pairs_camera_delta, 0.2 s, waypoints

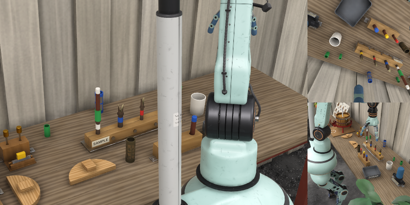R 257 -213 1615, -5 86 51, -86 22 -45, 142, tips 0 -82 147, 71 41 147, -71 41 147. Base. Camera 1046, 5 -86 -51

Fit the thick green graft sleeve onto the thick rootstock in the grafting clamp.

position x=-1 y=+0 z=-2 rotation rx=+0.2 ry=+0.0 rz=+0.1 | base forward=+22 left=-15 turn_left=+3.0
